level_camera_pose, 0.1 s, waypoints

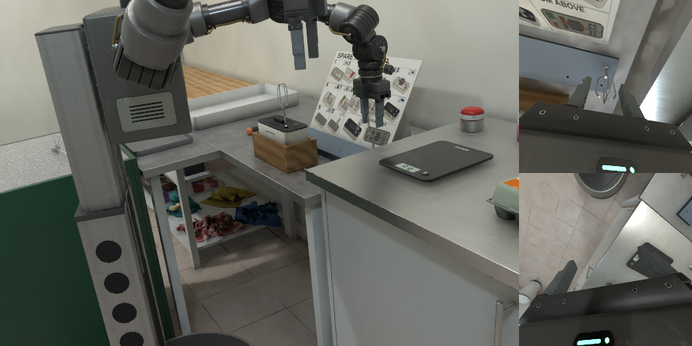R 75 169 1037, 0 100 0, 30 0 95, 110. L 278 440 1449, 0 100 0, 47 0 -88, 51. Base. Camera 568, -4 36 93, 99 12 0
R519542509500600500530500595110 L570610612500600500547500412051 B500500500

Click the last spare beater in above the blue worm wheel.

L570613612500600500548500412051 B500500499
